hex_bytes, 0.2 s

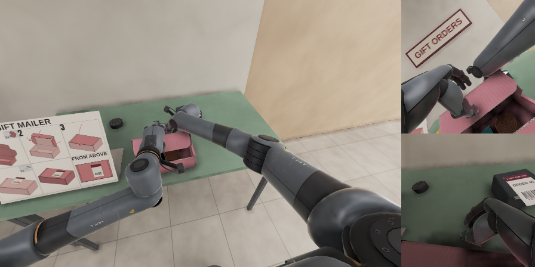R -181 569 582, -59 76 -28, -6 31 95, 14, tips 17 31 124, 25 62 125, 6 62 124, -13 40 67. L -144 422 407, -7 77 63, 9 63 -77, 51, tips 17 -13 124, 27 -80 125, 6 -80 125, -13 -40 67. Base. Camera 615, 0 70 72, 100 0 0

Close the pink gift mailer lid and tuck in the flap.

800800800800800800D9F8008008008008008008008008008008008008008008008008008007508118007F7800800800800800800800800800800800800
